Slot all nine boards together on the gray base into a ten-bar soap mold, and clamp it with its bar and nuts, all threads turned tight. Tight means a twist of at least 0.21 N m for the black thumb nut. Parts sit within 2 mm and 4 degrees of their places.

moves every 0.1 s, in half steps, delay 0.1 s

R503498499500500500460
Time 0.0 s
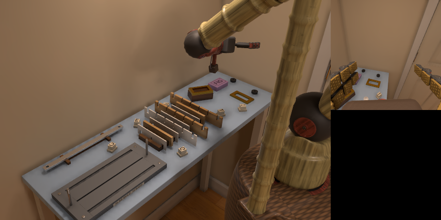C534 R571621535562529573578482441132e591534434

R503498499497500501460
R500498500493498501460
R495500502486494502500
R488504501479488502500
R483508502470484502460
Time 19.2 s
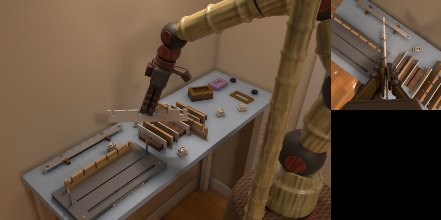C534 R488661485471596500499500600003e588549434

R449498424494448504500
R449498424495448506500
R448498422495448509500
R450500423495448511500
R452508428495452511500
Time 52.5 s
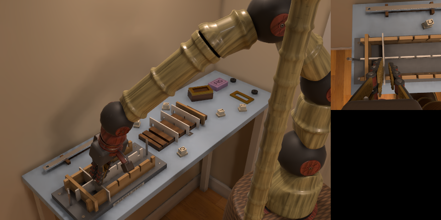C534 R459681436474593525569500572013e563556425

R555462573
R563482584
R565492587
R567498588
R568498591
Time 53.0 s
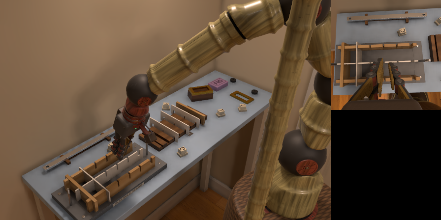C534 R474676458474593524569501572013e578551430

R568498591
R569498589
R569496589
R569496589
R566496590
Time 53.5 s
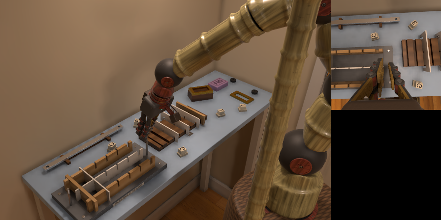C534 R492676482473593524569501573013e588549432

R566500590503502499500
R563506587
R562520581
R551538567
R537554551
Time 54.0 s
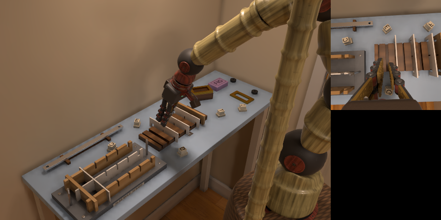C534 R507681503473593524569501572013e589550435

R523558530
R511550513
R505536503
R503522499
R503508499
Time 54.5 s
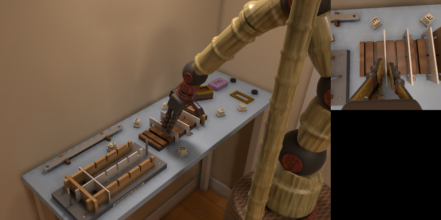C534 R510693507474593525569500572013e583552442

R503500499
hold
hold
R503498499500500500487
hold
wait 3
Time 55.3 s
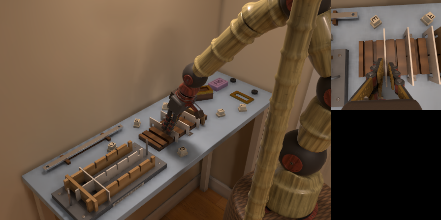C534 R510694507474593525569500572009e582553442

hold
hold
hold
R503490499
R503478499
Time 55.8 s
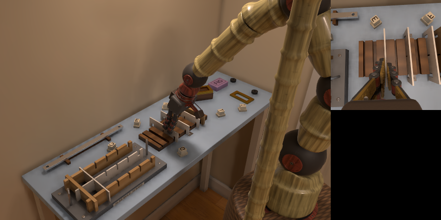C534 R510693507474593525570500572003e582553442

R501456498
R500430496
R496414487
R485410472
R470424453
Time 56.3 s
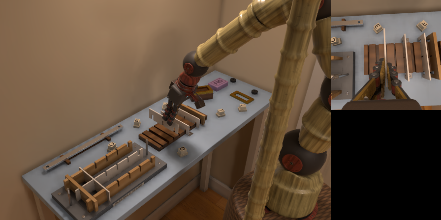C534 R509678505474593525570500572003e591549433

R457446435
R446470421
R442486412
R439496408499498502500
R438498405
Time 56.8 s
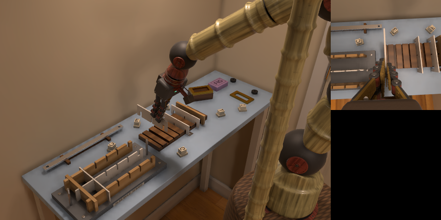C534 R496669487475593526570499572003e593548430

R438498405
R439498404
R439500404
R438500405
R439502408
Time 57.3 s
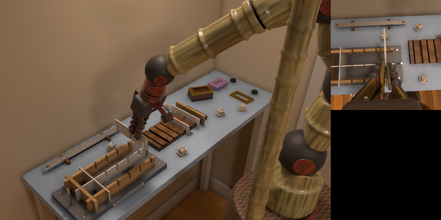C534 R479669462474593526569499572003e584549429

R441508409
R449520420
R461534435
R475536458
R489528478
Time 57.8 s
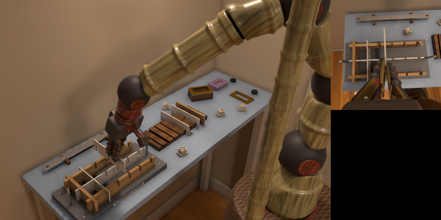C534 R466674442474593526569499572003e571552426

R497514492
R504504497499500502500
hold
R503496499
hold
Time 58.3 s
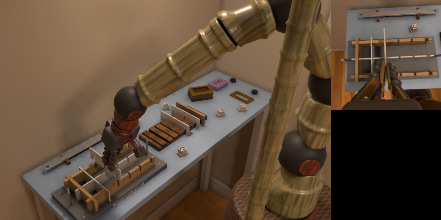C534 R465677441474593525569500572003e570553426

hold
R501502498
R501508498
R501512498
R503510499
R503512499
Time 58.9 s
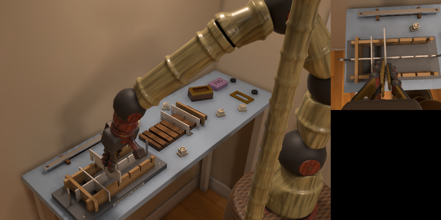C534 R464680441474593525569500572003e568554426

R503516499
R503518499
R503516499
R503514499
R503512499
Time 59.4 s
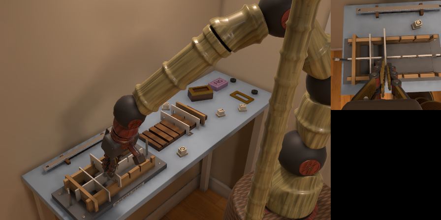C534 R464685441474593525569500572003e565555426

R503514499
R503516499
R503516499
R503512499
R503508499
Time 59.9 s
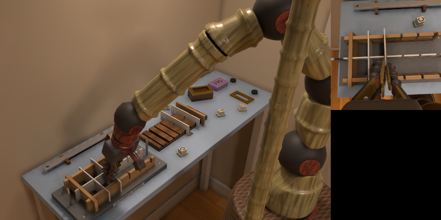C534 R464689441474593525569500572003e563557426

R503504499
R503500499
hold
R503498499500500500500
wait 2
R503498499500500500510
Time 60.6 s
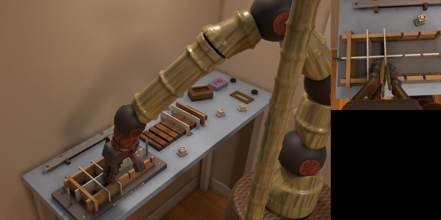C534 R464691441474593525569500572003e562557426

R503498499500500500507
hold
hold
hold
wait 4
R504484500
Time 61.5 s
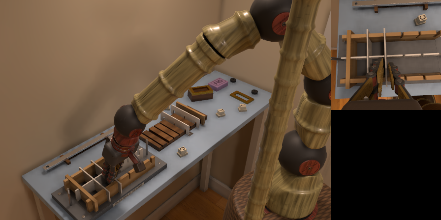C534 R464691441474593525569500572013e562557426

R505466503
R513442514
R522430527
R537436546
R548452563
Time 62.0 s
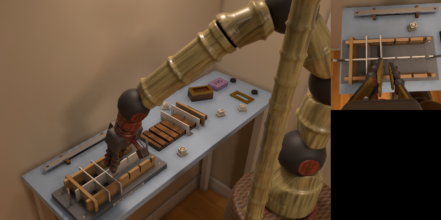C534 R469678446474593525569500572013e573552428

R559474578
R563488584
R564496585
R566496586
R566498586
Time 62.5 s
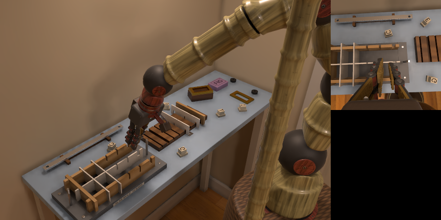C534 R484675468473593524569501572013e586549430

R565498587
R565498587
R565496587
R568498587
R567498588
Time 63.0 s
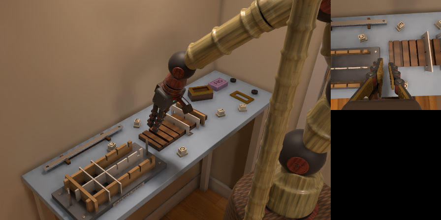C534 R501675491473593524569501572013e593548431

R567498588
R566500586
R563514579
R555530573
R542548558
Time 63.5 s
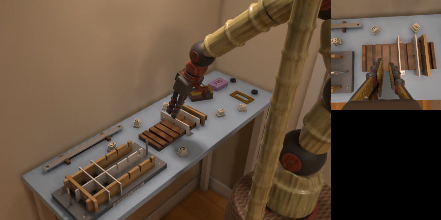C534 R517678513473593524569501572013e591549435

R531560541
R519560523
R511550510
R505534503
R503520499
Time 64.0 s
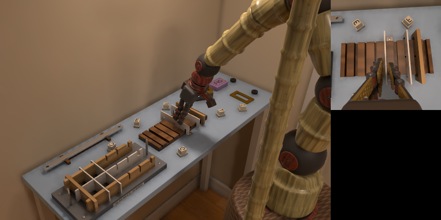C534 R521692519474593525569500572013e585552444

R504510497
R503502499
hold
hold
R503496499500500500487
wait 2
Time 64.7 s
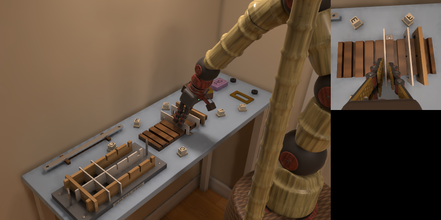C534 R521693519474593525569500572013e585553445

hold
hold
hold
hold
hold
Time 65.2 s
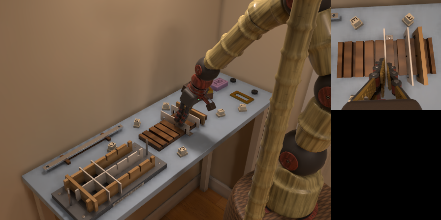C534 R521693519474593525569500572003e585553445

R503494499
R503486499
R501470498
R500442496
R498420490
R488412476
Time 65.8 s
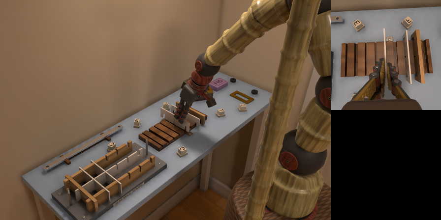C534 R521685518474593525569500572003e589550439

R475420458
R458442438
R446466421
R440486411
R438496405
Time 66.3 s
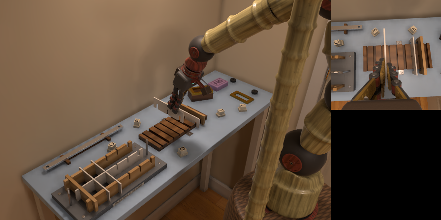C534 R511670504475593526570499572003e595547430

R437498404
R437498404
R437498404
R437498404
R437498404
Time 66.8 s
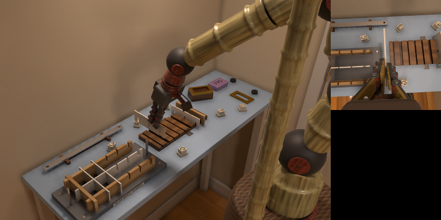C534 R494670480475593526570499572003e592548429

R438500403
R437502404
R439510408
R450522423
R461530440
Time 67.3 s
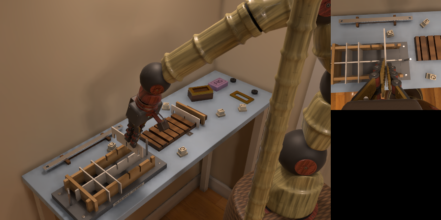C534 R477672456475593526570499572003e581550429

R477528461
R491520482
hold
R503500499
R503498499
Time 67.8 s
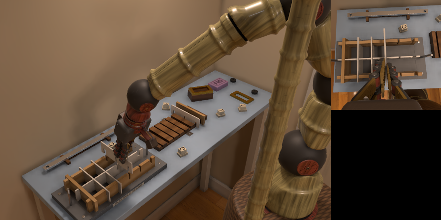C534 R472677449474593525569500572003e576551428

hold
hold
R501500498
R503504499
R503508499
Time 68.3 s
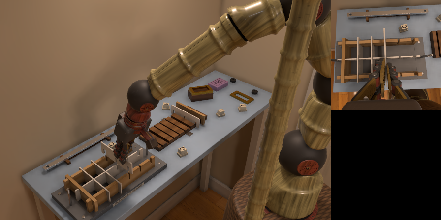C534 R472678449474593525569500572003e575552428

R503510499
R503514499
R503516499
R503518499
R503518499
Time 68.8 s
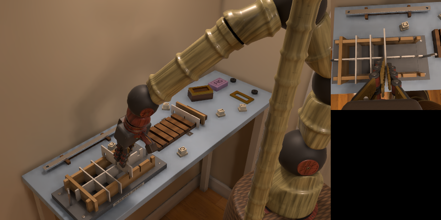C534 R472682449474593525569500572003e572553428

R503514499
R503512499
R503514499
R503516499
R503516499
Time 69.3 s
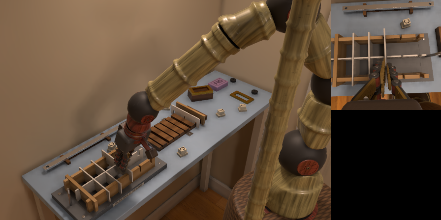C534 R472687449474593525569500572003e570554428

R503512499
R503508499
R503504499
hold
hold
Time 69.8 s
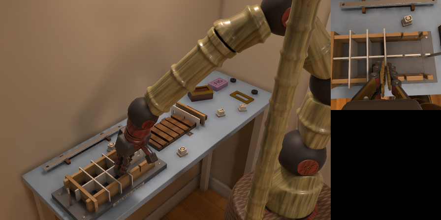C534 R472690449474593525569500572003e568555428

R503500499500500500510
R503500499500500500507
hold
hold
hold
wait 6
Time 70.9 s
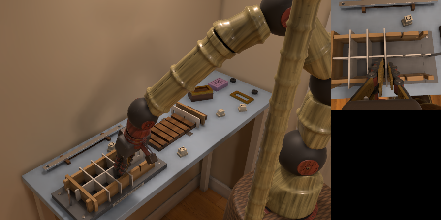C534 R472691449474593525569500572013e568555428

hold
hold
R503496499
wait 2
R504482500
R505466503
R515448514
R526440532
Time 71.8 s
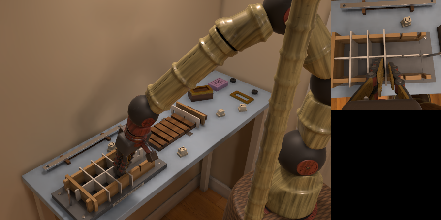C534 R473687450474593525569500572013e572553429

R542448553
R554466570
R562484581
R563492584
R566496586
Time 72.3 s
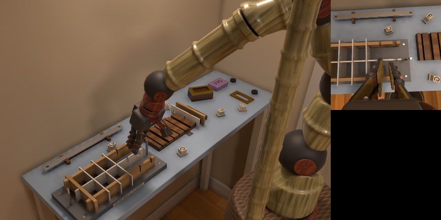C534 R485678466474593524569501572013e586549431

R566498586
R568498587
R568498587
R567496588
R567496588
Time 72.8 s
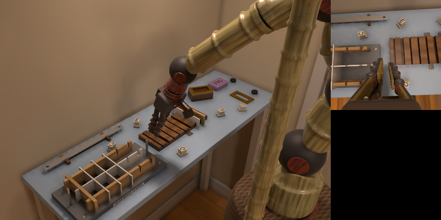C534 R502678489473593524569501572013e592548431

R567498588
R568498587
R567498588
R565498587
R564506585503502499500
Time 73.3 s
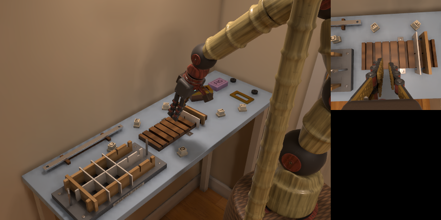C534 R519678512473593524569501572013e592548435

R561518578
R552536565
R540550550
R523552530
R512548511
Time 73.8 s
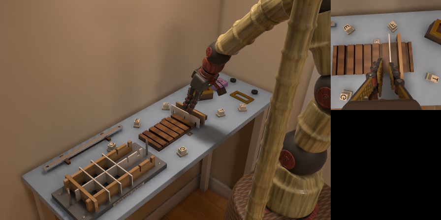C534 R532686530473593524569501572013e588551446

R505534503
R503520499
R503508499
R503502499
hold
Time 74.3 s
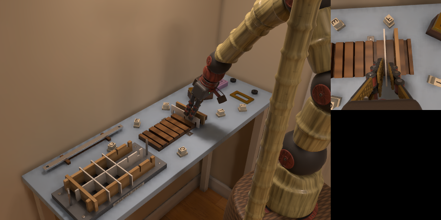C534 R532693530474593525570500572013e586553449

hold
R501498498500500500487
hold
hold
hold
hold
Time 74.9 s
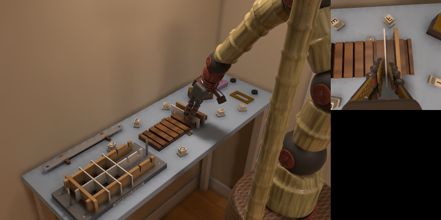C534 R532693530474593525570500572010e586553449

hold
hold
hold
R503490499
R503480499
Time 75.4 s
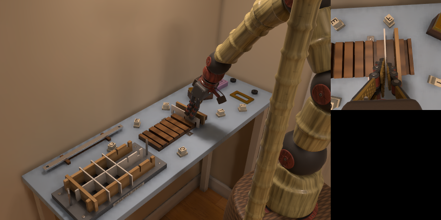C534 R532693530474593525570500572003e586553449

R504458497
R502434496
R495414488
R486410475
R473424457
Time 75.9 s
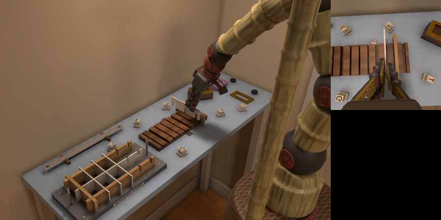C534 R531679529474593525570500572003e592548438

R460446439
R449468424
R443484414499498502500
R438494410
R438498410
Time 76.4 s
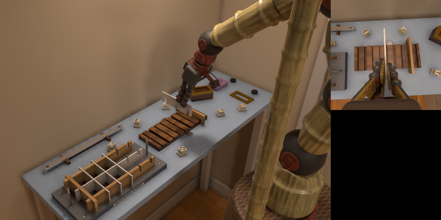C534 R519669511474593526569499572003e597547429

R437498409
R438498407
R438498407
R439498408
R439500408
